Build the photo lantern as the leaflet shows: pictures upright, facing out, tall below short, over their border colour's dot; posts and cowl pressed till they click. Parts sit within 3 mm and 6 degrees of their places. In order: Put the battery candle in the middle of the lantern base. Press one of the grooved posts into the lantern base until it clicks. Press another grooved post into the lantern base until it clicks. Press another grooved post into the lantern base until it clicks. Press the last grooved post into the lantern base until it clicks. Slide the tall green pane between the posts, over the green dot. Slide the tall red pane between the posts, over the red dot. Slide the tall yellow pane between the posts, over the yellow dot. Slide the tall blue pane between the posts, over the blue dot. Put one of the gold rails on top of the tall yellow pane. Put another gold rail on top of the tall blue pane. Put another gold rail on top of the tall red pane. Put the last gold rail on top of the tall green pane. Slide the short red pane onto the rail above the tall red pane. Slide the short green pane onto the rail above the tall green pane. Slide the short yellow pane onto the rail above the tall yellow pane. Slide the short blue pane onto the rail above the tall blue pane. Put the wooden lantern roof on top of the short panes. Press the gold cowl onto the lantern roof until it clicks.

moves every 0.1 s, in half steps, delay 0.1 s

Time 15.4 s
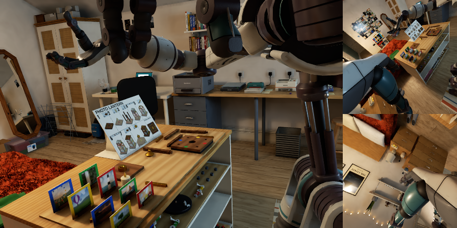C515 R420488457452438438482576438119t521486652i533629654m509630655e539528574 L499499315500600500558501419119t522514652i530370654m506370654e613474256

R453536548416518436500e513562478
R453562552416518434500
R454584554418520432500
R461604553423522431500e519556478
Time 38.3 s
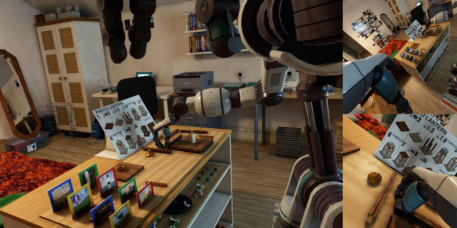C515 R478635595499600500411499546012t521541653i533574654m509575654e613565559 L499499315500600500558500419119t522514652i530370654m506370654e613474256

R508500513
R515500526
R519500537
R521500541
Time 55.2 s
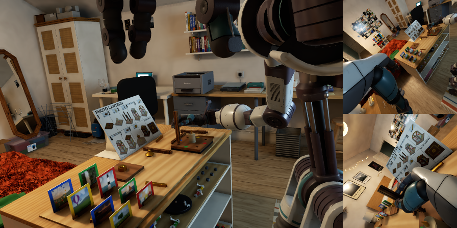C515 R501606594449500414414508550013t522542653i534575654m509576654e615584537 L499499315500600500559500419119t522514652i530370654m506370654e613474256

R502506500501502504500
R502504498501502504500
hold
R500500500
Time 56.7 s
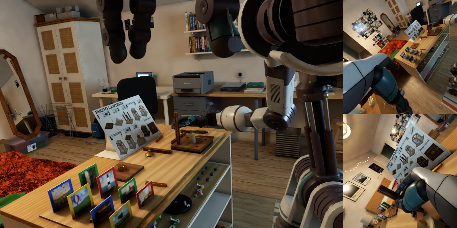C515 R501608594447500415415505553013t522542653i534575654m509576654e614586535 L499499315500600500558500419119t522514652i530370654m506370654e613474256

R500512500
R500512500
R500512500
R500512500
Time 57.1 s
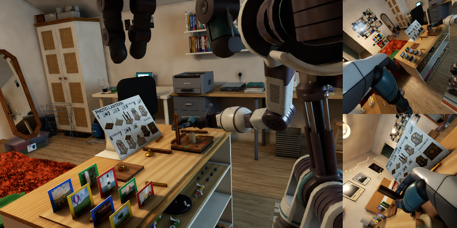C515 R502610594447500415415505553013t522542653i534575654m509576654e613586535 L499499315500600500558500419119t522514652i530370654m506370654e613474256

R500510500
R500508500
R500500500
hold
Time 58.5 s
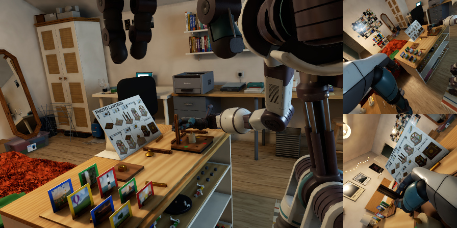C515 R501612594447500415415504553012t523542653i533574654m510575654e612587535 L499499315500600500559501419119t522514652i530370654m506370654e613474256

Rt502534486
hold
hold
hold
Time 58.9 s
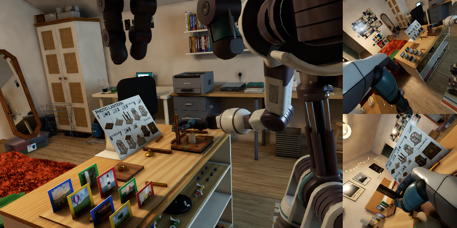C515 R502612594447500415415504553012t525543653i534574654m510575654e611587535 L499500315500600500558501419119t522514652i530370654m506370654e613474256

R500504500
R500496500
R498494500
R498492500
hold
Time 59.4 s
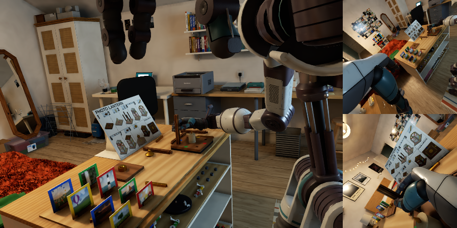C515 R502612594447500415415504553012t524543653i533574654m510575654e612587535 L499499316500600500558500419119t522514652i530370654m506370654e613474256

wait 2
R500496500t502518494i499492497m499492496
R502496502t501500500i501500500m500499500
Rt500499500i500501500m500501500
hold
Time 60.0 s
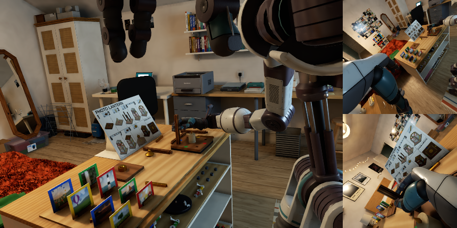C515 R502611594447500415415505553013t523542653i533575654m510576654e613587535 L499499316500600500559501419119t522514652i530370654m506370654e613474256

Rt501501500i499501500m500501500
Rt501500500i500501500m500501500
Rt501496500i500505500m500505500
Rt500490499i500509500m500509500
R505500507t499492499i500507500m499506500
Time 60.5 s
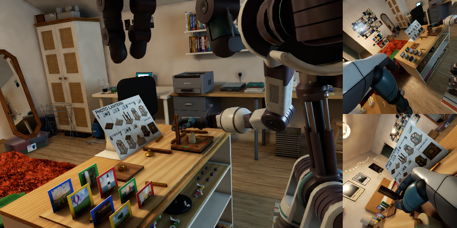C515 R502611594447500415415505553019t523539654i533578654m510579654e613587535 L499499315500600500559500419119t522514652i530370654m506370654e613474256

R510500515m499502500
R516498530t499499500i501500500
R519496541504498501500
R510490544510492503500
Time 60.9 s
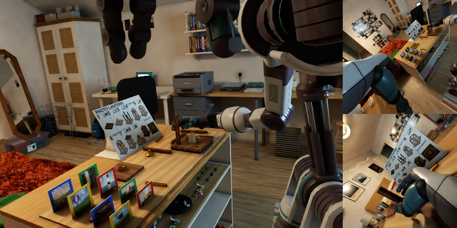C515 R503611597447500415415505553033t522531653i533584654m509585654e612586537 L499499315500600500558501419119t522514652i530370654m506370654e613474256

R495484540516486504500
R477474533524482505500t500501500
R468468528529478508500
R463468523531476508500
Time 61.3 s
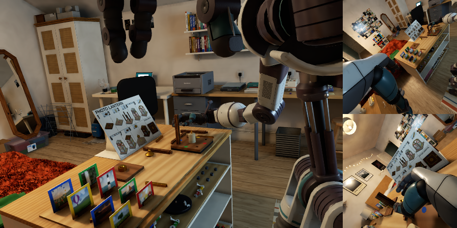C515 R503608605453507412412497546032t522531653i534584654m509584654e604580546 L499499315500600500559501419119t522514652i530370654m506370654e613474256

R463468523531476508500
R462466525533476509500
R460466525533474509500
R461466523531474506500
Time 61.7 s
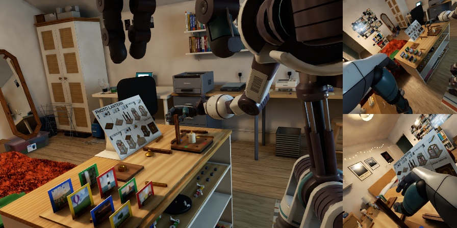C515 R497602610467525409406483529032t522532653i534584654m509584654e590571558 L499499315500600500558500419119t522514652i530370654m506370654e613474256

R461468519531476506500
R460472515531476508500
R457478508531476508500
R452484500531476508500
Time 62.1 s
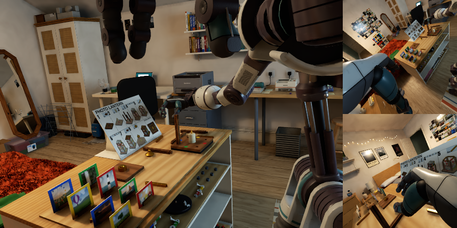C515 R489597614481543412404473507032t522532653i534584654m509584654e575560567 L499499315500600500558500419119t522514652i530370654m506370654e613474256

R450492493533476509500
R449494491533476509500
R447494489533476509500
R447496489531476508500
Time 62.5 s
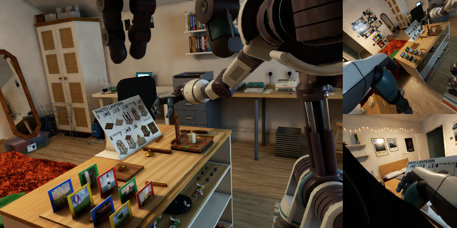C515 R480595613492561421407468485032t522532653i534584654m509584654e563552570 L499499315500600500558500419119t522514652i530370654m506370654e613474256

R449498487531476508500
R454504484531476508500
R461510479531476508500
R469520474531476510500
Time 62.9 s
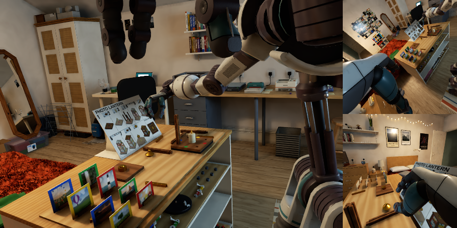C515 R470596611500577436413468462032t522532653i534584654m509584654e553547570 L499499315500600500558500419119t522514652i530370654m506370654e613474256

R474524470531476510500
R478530467531476508500e517518494
R478532467531476508500
R480534467531476510500
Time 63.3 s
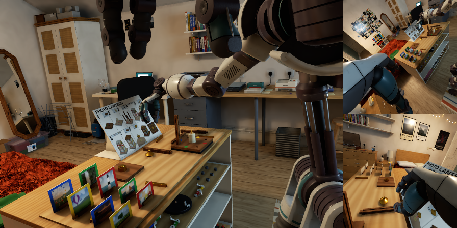C515 R464601606505589455423474441032t522532653i534584654m509584654e553550569 L499499315500600500558500419119t522514652i530370654m506370654e613474256

R479534465529478510500
R479532465529478510500
R479534465529476510500
R481536465529476510500
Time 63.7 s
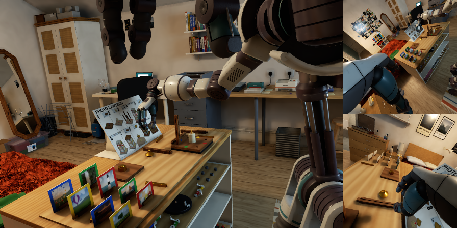C515 R460608600504597476436484425032t522532653i534584654m509584654e557554567 L499499315500600500558500419119t522514652i530370654m506370654e613474256

R482536467529478510500
R485540474523482507500
R489544480518486504500
R493542489510492503500
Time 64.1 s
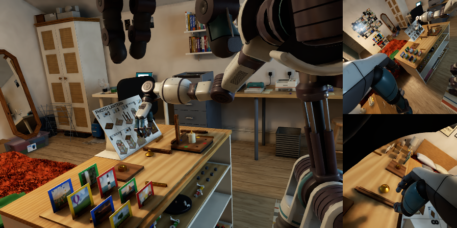C515 R456616594501600496449497414032t522532653i534584654m509584654e560558565 L499499315500600500558500419119t522514652i530370654m506370654e613474256

R499532496
R500516500
R500506500500500500500
hold
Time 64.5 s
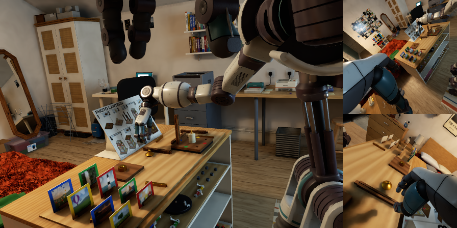C515 R455623593499600500452500412032t522532653i534584654m509584654e559560564 L499499315500600500558500419119t522514652i530370654m506370654e613474256

hold
hold
R500506500
R500514500
R500528498
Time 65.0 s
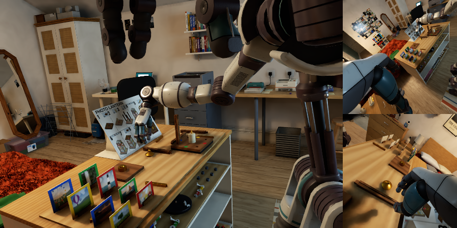C515 R455623593500600500452500412032t522532653i534584654m509584654e559560564 L499499315500600500559500419119t522514652i530370654m506370654e613474256

R500538498500498500500
R500546498
R500544500
R500534500
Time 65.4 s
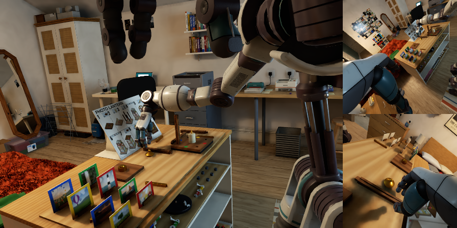C515 R455630593500600500453500412032t522532653i534584654m509584654e557562562 L499499315500600500559500419119t522514652i530370654m506370654e613474256

R500520500
hold
hold
hold
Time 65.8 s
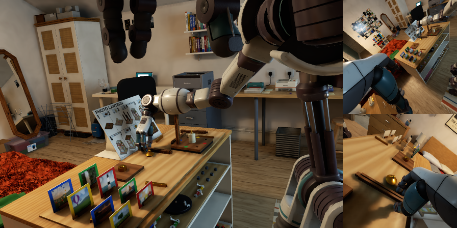C515 R455635593499600500453500412032t522532653i534584654m509584654e556563561 L499499315500600500558501419119t522514652i530370654m506370654e613474256

hold
Rt500503500i500498500m500497500
Rt500504500i500496500m500495500
Rt500504500i500496500m500495500
Rt499504500i500496500m500495500
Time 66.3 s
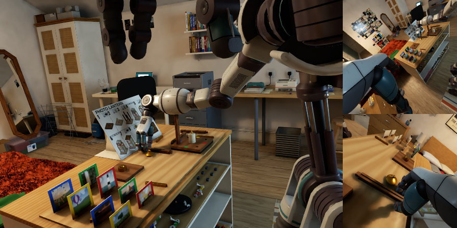C515 R455635593500600500453500412027t522534653i534582654m509582654e556563561 L499499315500600500558500419119t522514652i530370654m506370654e613474256

Ri500496500m500495500
Rt500503500i500496500m500495500
Rt500504500i500496500m500495500
Ri500496500m500498500
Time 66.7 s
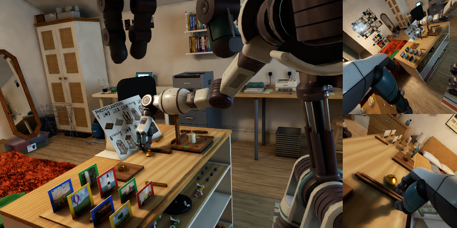C515 R455635593500600500453500412018t521538653i534577654m509575655e556563561 L499499315500600500558500419119t522514652i530370654m506370654e613474256

Rt500499500i500496500m500500499
Rt500503499i499499500m500497499
Rt501511497i499497499m500494498
Rt502518495i499494498m499492497
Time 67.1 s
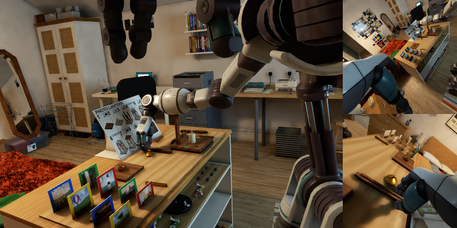C515 R455635593500600500453500412016t521538653i534574655m509574654e556563561 L499499315500600500558500419119t522514652i530370654m506370654e613474256

R500498498t502518494i499493497m499491496
R500494498t502517495i499492497
R498482498
R498464498
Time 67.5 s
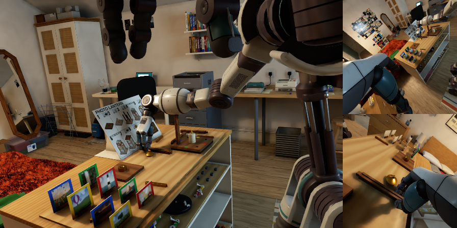C515 R455635593500600500453500412013t522541653i534574654m509574654e556563561 L499499316500600500559500419119t522514652i530370654m506370654e613474256

R500458498t501517495
R502466498
R502480500
R500490502
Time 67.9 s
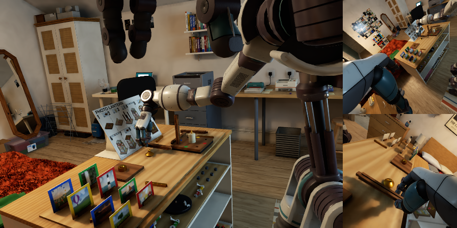C515 R455628592499600500453500412013t522541653i534574654m509573654e558562562 L499499315500600500559501419119t522514652i530370654m506370654e613474256

hold
hold
hold
hold
R502498500
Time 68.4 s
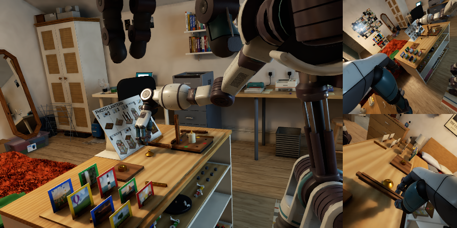C515 R455626593499600500453500412013t522541653i534574654m509574654e559561563 L499499315500600500559500419119t522514652i530370654m506370654e613474256

R504494499502502500500
R509486495506506501500
R517472490514510504500
R526456483521516507500
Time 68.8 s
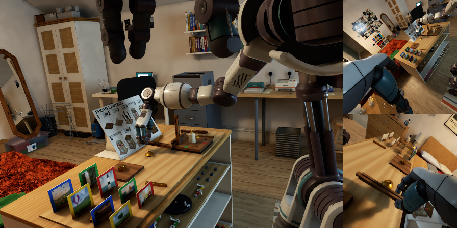C515 R456624592499600503450502413013t522541653i534574654m509574654e561561563 L499499316500600500558500419119t522514652i530370654m506370654e613474256

R535444477527520508500
R538436473529522508500
R538432473531522508500
R538434473531522510500
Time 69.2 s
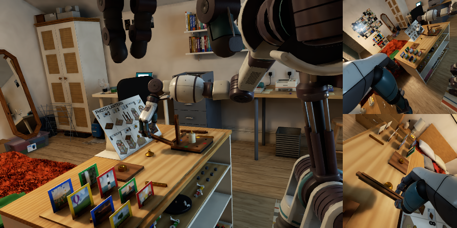C515 R463613588496597523438516423012t522541653i534574654m509573654e582560567 L499499315500600500558501419119t522514652i530370654m506370654e613474256

R538434475531524510500
R538434475529524510500
R536432475531522510500
R536434475531522508500
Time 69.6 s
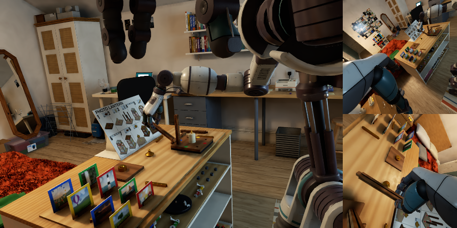C515 R471598584495589545425526439012t522541653i534574654m509573654e599554570 L499499315500600500559501419119t522514652i530370654m506370654e613474256

R536436475531524508500
R535438477531524508500
R541446479533524509500
R549456484533524507500e530514484
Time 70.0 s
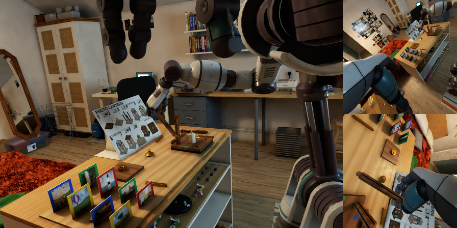C515 R478585580498577564415532459012t522541653i534574654m509573654e608552569 L499499315500600500559500419119t522514652i530370654m506370654e613474256

R560476490533524507500
R569492497533524507500
R574502502533524507500
R578504505533524507500
